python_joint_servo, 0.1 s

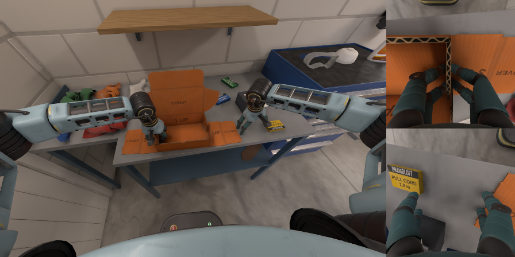R joints 90 59 -101 102 -109 86 121, 496 -333 33, 11 -28 -95, -25 92 -30, 112, tips 19 -66 131, 19 65 131, -19 61 133, -19 -66 131. L joints 90 37 -103 104 -100 75 158, 477 116 19, 14 0 -99, 1 100 0, 0, tips 19 4 129, 19 -8 129, -19 -4 130, -19 8 130. Torso joints 640. Base. Head -6 52. Camera 126 -9 514, 61 -6 -79, -10 -99 0
right.servo_j([1.568, 1.029, -1.764, 1.788, -1.898, 1.498, 2.105])
right.gripper.move(0.112)
right.move_thumb(0.019, -0.066, 0.131)
right.move_index(0.019, 0.065, 0.131)
right.move_middle(-0.019, 0.061, 0.133)
right.move_ring(-0.019, -0.066, 0.131)
left.servo_j([1.573, 0.652, -1.792, 1.818, -1.754, 1.302, 2.766])
left.gripper.move(0.000)
left.move_thumb(0.019, 0.004, 0.129)
left.move_index(0.019, -0.008, 0.129)
left.move_middle(-0.019, -0.004, 0.130)
left.move_ring(-0.019, 0.008, 0.130)
torso.move(0.640)
base.move(0.000, 0.000, 0.000)
head.move(-0.105, 0.908)

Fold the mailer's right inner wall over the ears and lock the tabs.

right.servo_j([1.535, 1.167, -1.735, 1.876, -1.902, 1.326, 2.089])
right.move_thumb(0.019, -0.067, 0.131)
right.move_index(0.019, 0.070, 0.129)
right.move_middle(-0.019, 0.070, 0.130)
left.servo_j([1.564, 0.655, -1.807, 1.829, -1.786, 1.286, 2.784])
left.move_thumb(0.018, -0.018, 0.115)
left.move_index(0.019, 0.026, 0.105)
left.move_middle(-0.019, 0.030, 0.104)
left.move_ring(-0.019, -0.027, 0.105)
head.move(-0.104, 0.907)
